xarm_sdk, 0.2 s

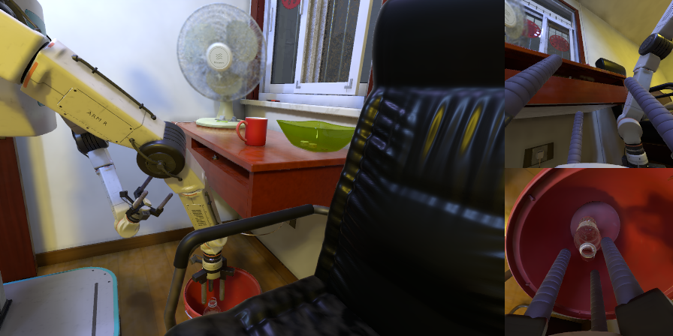R 550 -86 244, 2 -1 -100, 18 98 -1, 57. L 408 193 577, 45 -42 79, -69 -72 1, 110. Camera 266 -842 947, 46 85 -26, 88 -47 6
right.set_servo_cartesian([550.0, -86.0, 244.0, -179.7, 1.1, 169.8])
right.set_gripper_position(414)
left.set_servo_cartesian([407.6, 192.8, 577.2, 0.6, -37.6, 135.9])
left.set_gripper_position(808)

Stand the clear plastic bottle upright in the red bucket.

right.set_servo_cartesian([547.1, -84.6, 265.8, -178.6, 3.4, 169.9])
left.set_servo_cartesian([407.6, 193.0, 577.2, 0.5, -37.6, 135.9])
